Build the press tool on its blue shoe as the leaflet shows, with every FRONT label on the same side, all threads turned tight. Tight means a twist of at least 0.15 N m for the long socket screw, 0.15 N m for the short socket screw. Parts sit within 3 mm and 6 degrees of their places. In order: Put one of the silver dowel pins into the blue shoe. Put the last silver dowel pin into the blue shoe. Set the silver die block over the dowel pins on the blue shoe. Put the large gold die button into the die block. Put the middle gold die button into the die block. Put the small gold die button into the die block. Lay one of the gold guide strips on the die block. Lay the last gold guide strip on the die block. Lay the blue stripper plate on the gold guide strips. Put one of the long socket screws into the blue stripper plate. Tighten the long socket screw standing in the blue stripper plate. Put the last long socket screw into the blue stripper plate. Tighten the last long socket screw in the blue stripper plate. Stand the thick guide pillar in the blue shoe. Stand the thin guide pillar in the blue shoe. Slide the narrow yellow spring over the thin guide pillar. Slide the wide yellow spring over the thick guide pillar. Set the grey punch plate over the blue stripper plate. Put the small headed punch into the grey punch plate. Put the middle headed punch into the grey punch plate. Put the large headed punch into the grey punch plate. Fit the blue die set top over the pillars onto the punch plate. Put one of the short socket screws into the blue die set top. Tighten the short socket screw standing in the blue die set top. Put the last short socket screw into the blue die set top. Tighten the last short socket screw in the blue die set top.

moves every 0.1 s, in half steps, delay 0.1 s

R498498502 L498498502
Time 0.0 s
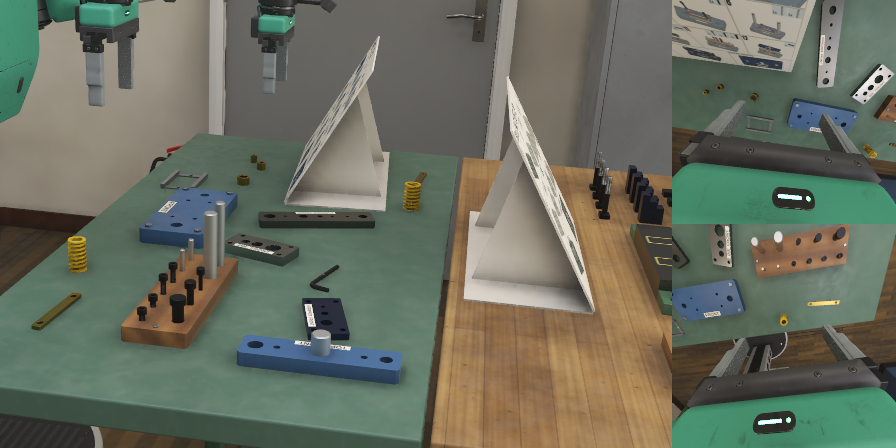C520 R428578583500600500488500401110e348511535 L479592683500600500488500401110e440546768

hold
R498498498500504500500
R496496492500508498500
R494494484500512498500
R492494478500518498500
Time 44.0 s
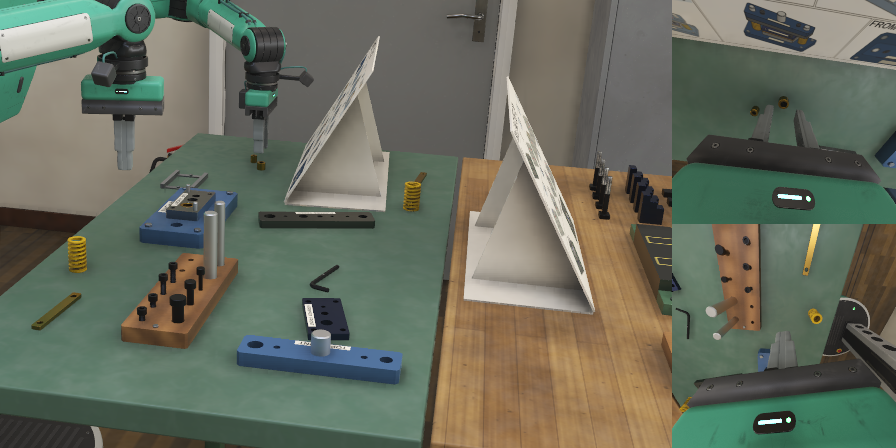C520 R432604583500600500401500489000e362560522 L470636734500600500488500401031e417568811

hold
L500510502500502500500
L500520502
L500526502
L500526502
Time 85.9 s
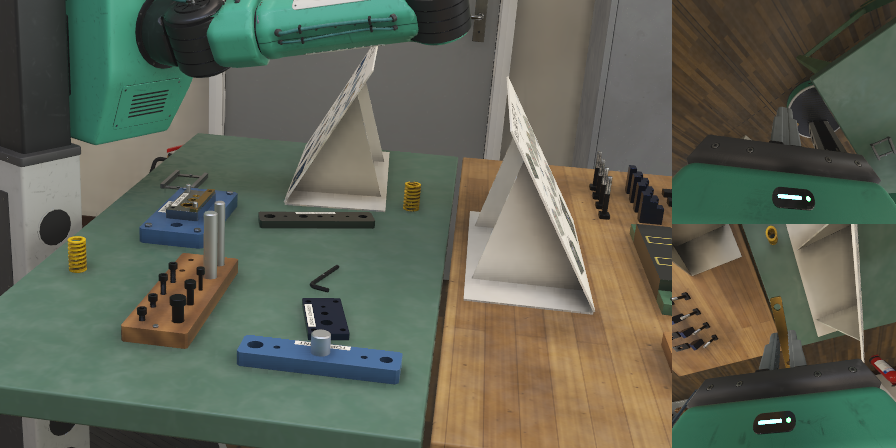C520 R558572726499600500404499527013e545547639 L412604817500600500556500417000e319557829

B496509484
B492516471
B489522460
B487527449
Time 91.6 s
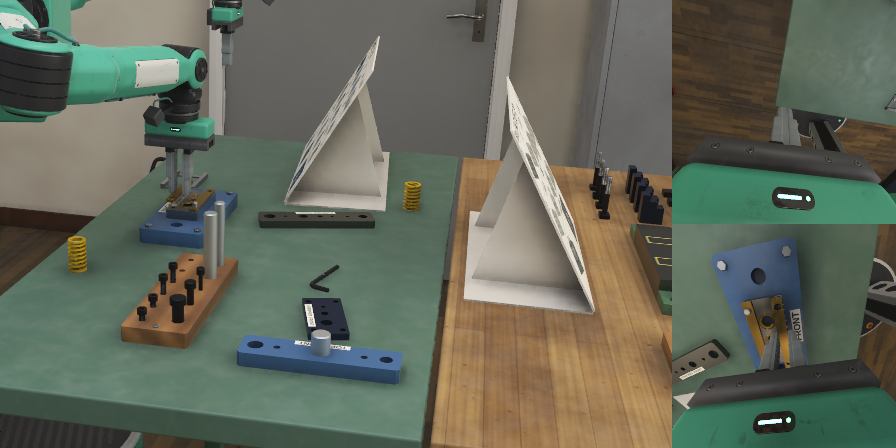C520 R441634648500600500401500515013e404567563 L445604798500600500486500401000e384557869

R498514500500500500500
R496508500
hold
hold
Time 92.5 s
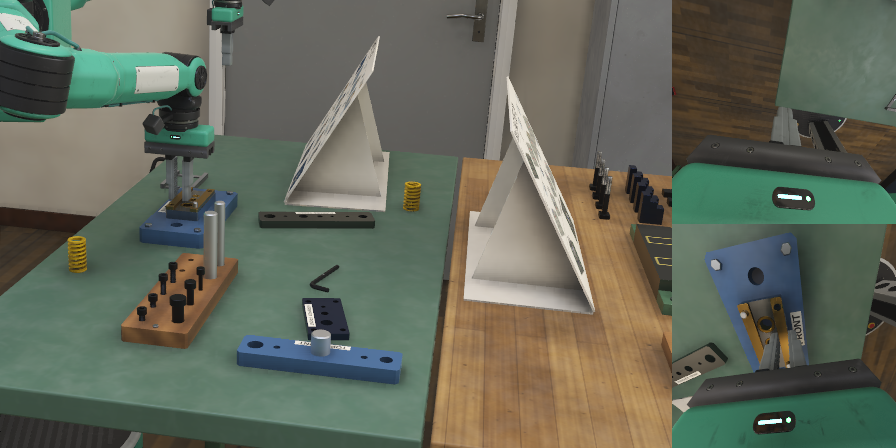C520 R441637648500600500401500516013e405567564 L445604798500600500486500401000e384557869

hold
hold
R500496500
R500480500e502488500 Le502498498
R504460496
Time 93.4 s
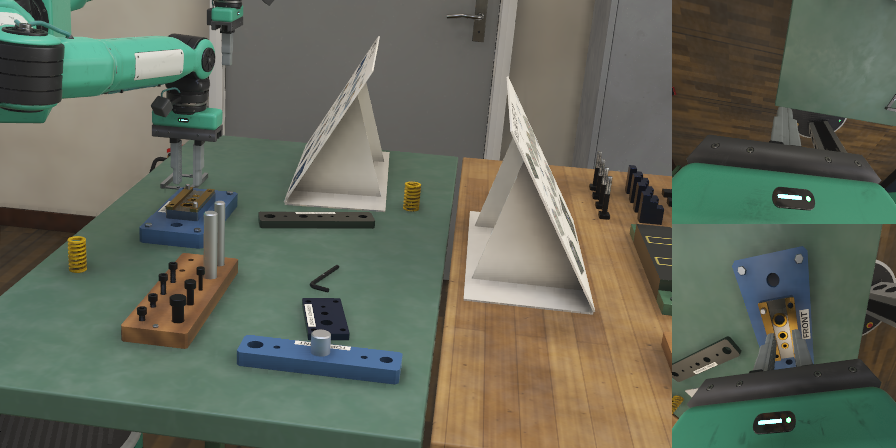C520 R448626643500600501401500514046e401565562 L445604798500600500486500401000e384557869

R587500431498494500500
R587500431498492500500
R585500429500492498500
R581500425500494498500
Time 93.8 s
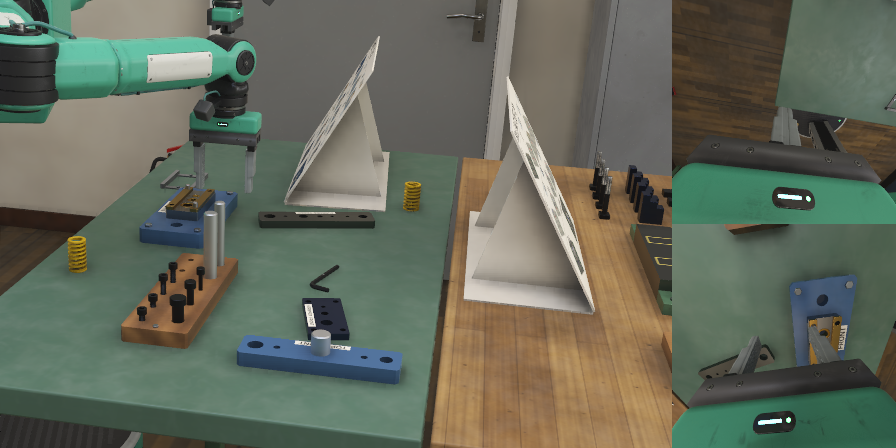C520 R467626628499600500400499508071e402565562 L445604798500600500486500401000e384557869

R575500419500494498500e512496506
R571500415498492500500e514492506
R567502411498492498500
R561502407498492498500
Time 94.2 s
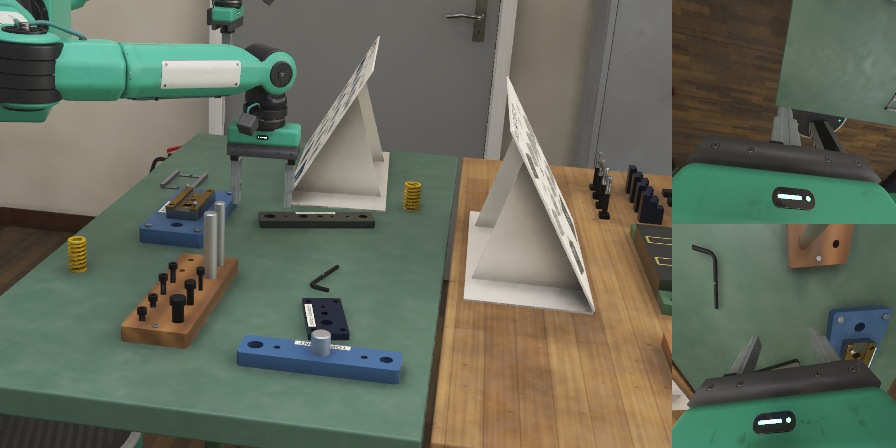C520 R483627610499600501400499503071e404564563 L445604798500600500486500401000e384556869

R555500403498492498500
R549500401498494500500
R543500398498494500500
R539500396500492498500
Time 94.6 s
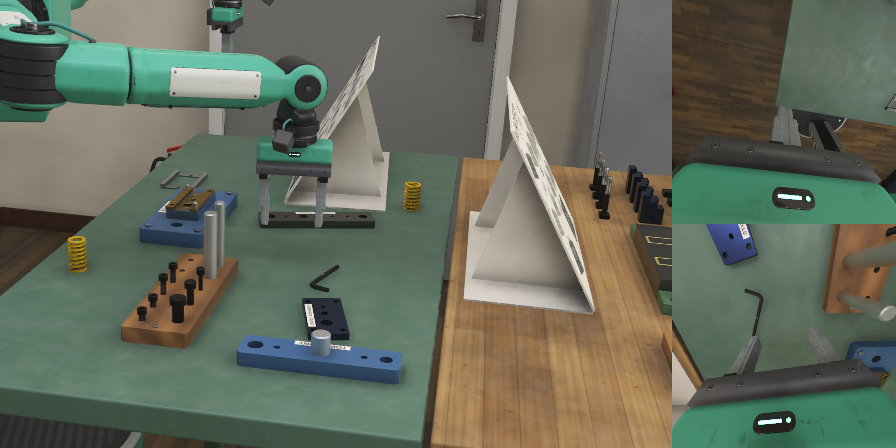C520 R494627589499600500400499498071e406565564 L445604798500600500486500401000e384556869

R535500394500492498500
R531502392498494498500e524496514
R529504394498494498500e532494516
R527510400498494498500
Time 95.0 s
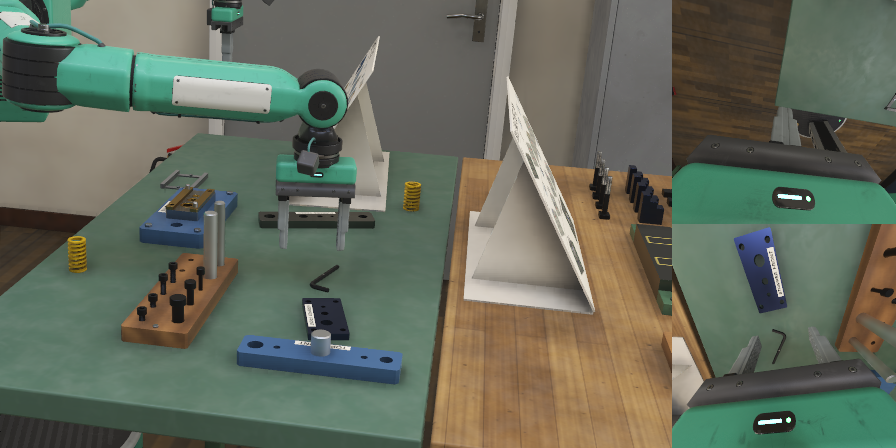C520 R502628567499600501400499493071e410564566 L445604797500600500486500401000e384556869

R519532424498494500500
R510550454
R504550480
R500536494
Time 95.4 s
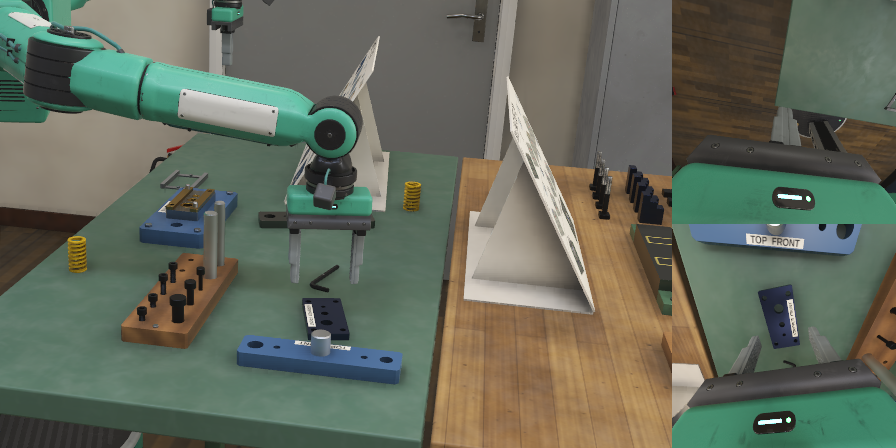C520 R506636552499600501401499490071e416567569 L445604797500600500486500401000e384557869

R498516500
hold
hold
hold
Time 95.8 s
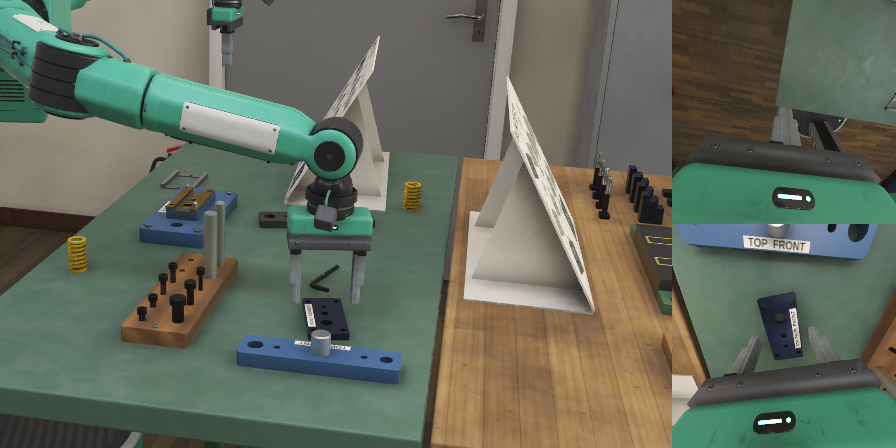C520 R506639552499600500401499490071e416568570 L445604797500600500486500401000e384557869

hold
hold
hold
R496496504
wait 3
R498506504
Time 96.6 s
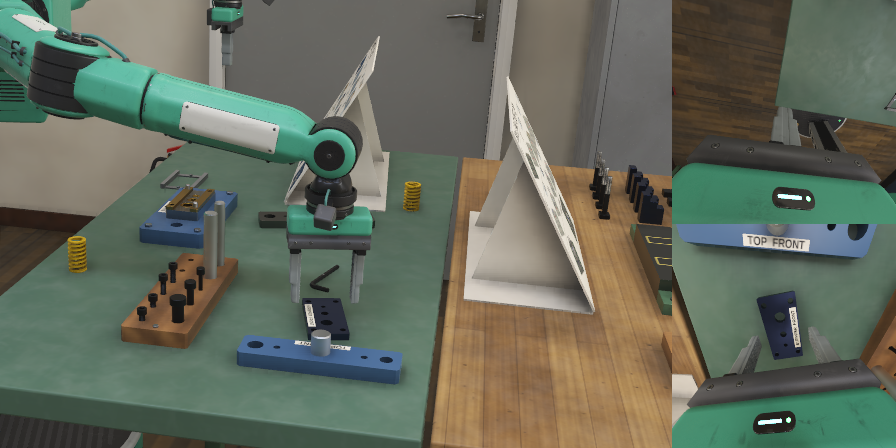C520 R506639552499600500401499490071e416568569 L445604797500600500486500401000e384557869

R498518504
R500524504
R500526504
R498522504498498500500
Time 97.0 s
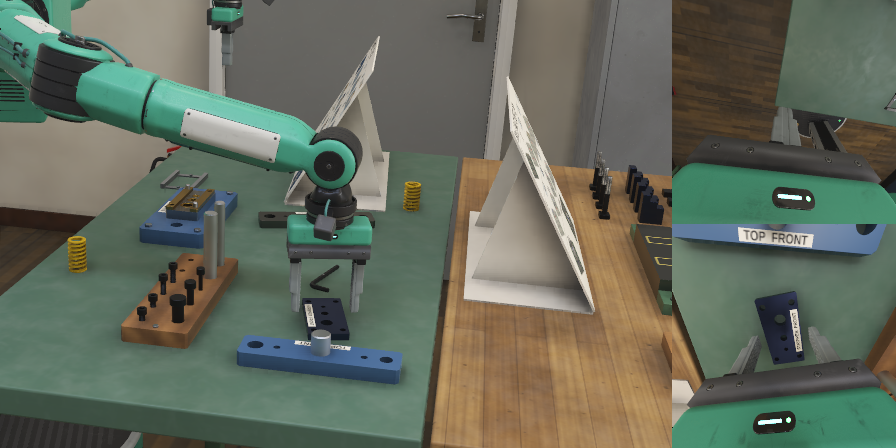C520 R506644553499600500401499490071e417569570 L445604797500600500486500401000e384557869

R498516504
R498506502
hold
hold
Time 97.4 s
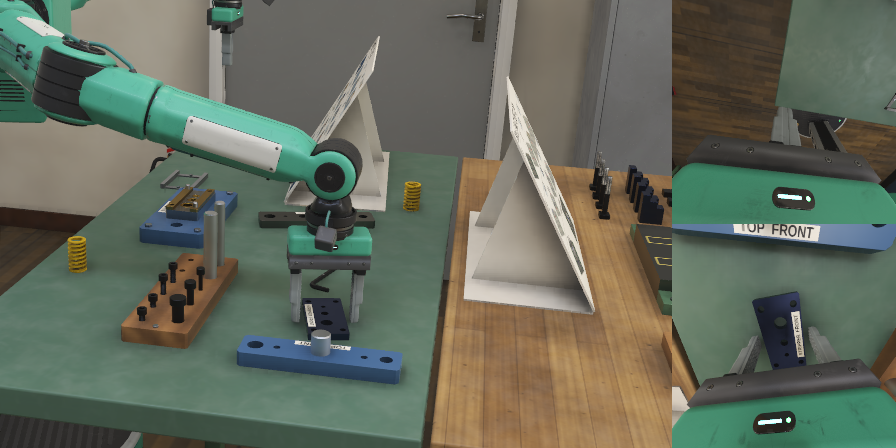C520 R506647553499600499401499489071e417570570 L445604797500600500486500401000e384557869

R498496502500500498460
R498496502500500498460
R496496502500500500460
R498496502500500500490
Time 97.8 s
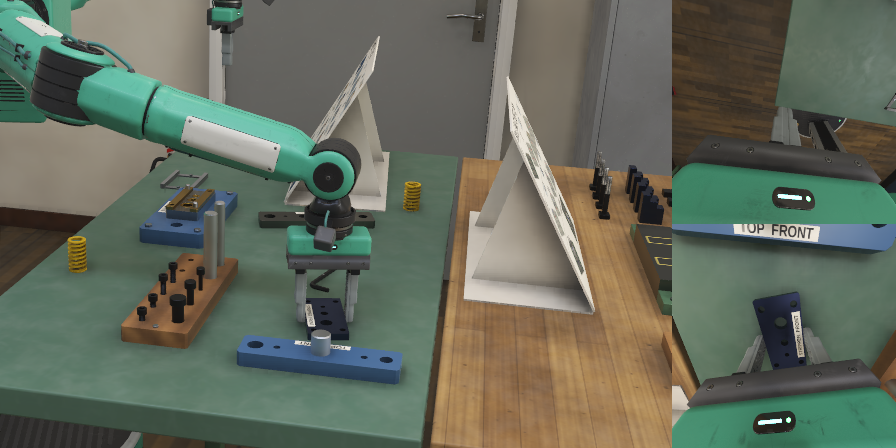C520 R506647553500600500401500489056e417570570 L445604797500600500486500401000e384557869

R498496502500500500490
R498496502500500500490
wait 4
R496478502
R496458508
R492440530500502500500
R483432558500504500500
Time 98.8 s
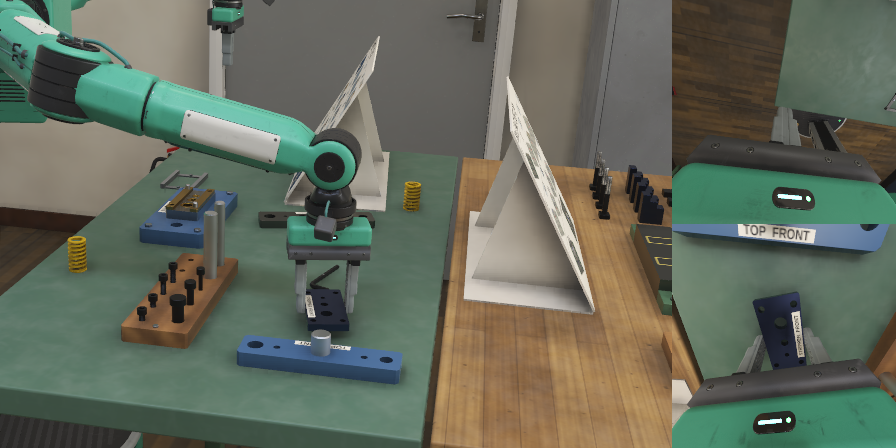C520 R505641555499600500401499490056e415568569 L445604797500600500486500401000e384557869

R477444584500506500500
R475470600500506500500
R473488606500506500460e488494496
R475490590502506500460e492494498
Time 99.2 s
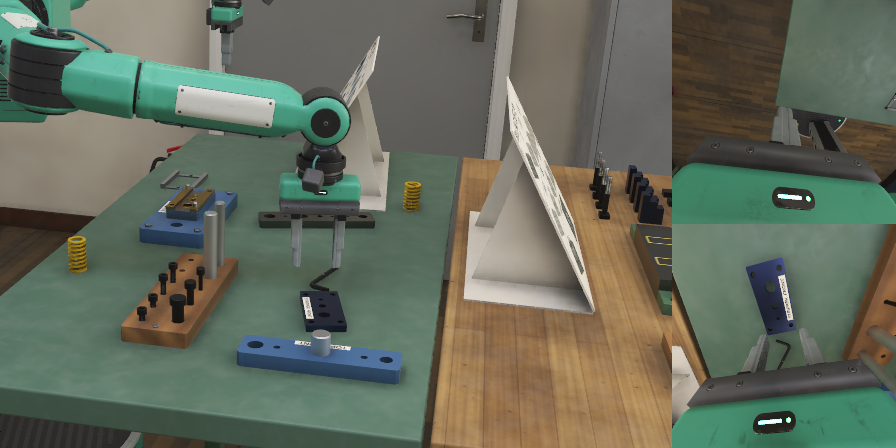C520 R501633575500600499400500494031e409566566 L445604798500600500486500401000e384556869

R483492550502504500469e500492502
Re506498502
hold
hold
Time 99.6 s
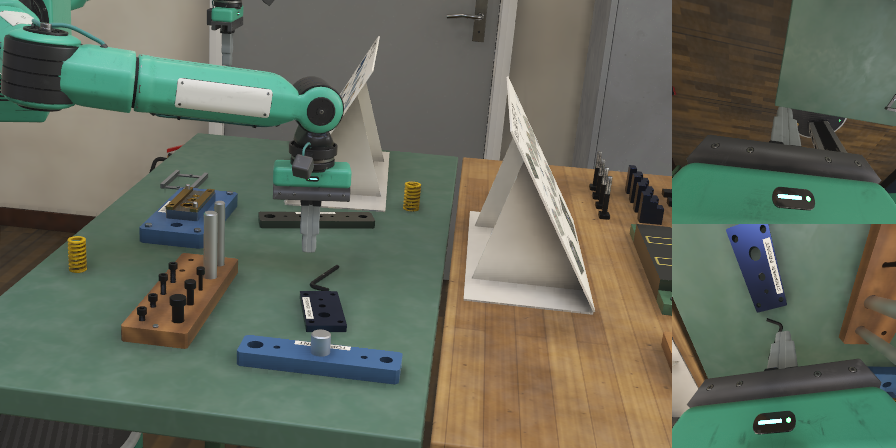C520 R499632581500600500400500496000e408565565 L445604797500600500486500401000e384557869

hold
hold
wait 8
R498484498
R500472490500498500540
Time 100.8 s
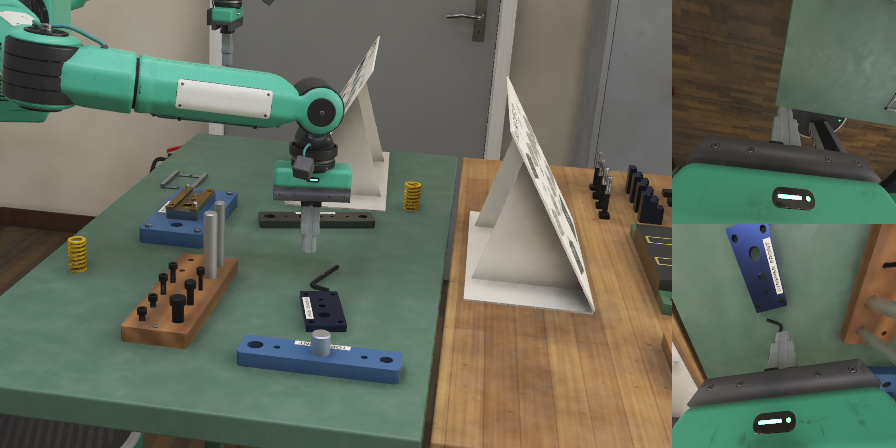C520 R499632581500600500400500495000e408565565 L445604798500600500486500401000e384556869

R508482464500496500540
R515502438500494500540
R519516422498494500540
R521520422498492498529
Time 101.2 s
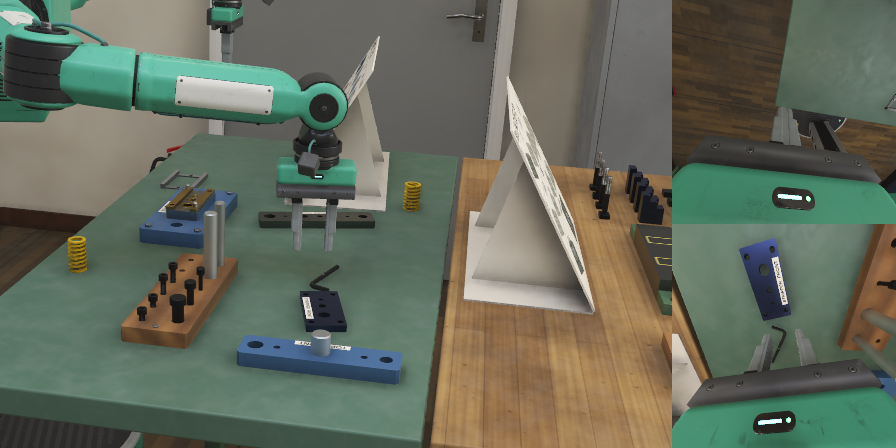C520 R502630571499600500400499492052e410565566 L445604798500600500486500401000e384556869

R517524436
R510526456500496498500
R504526480
R500522494
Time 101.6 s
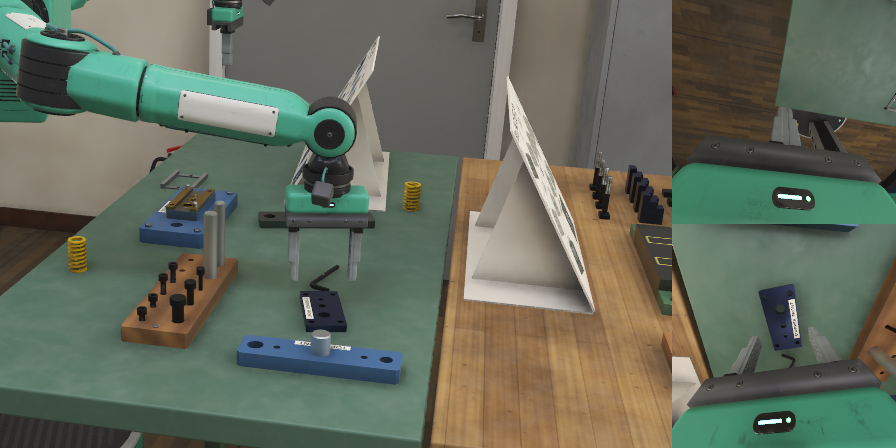C520 R505636559500600500401500488071e413567568 L445604797500600500486500401000e384556869

R496512502
R496502502
hold
hold
